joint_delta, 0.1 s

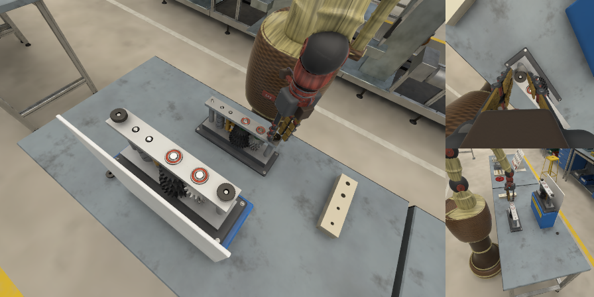R joints -18 4 41 111 0 24 -37, 427 130 180, 0 0 -100, 82 -57 0, 36. Torso joints 416. Base. Camera 839 164 675, -46 -24 -86, -58 81 8

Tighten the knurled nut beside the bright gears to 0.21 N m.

R499500499501498500198500 B500500500
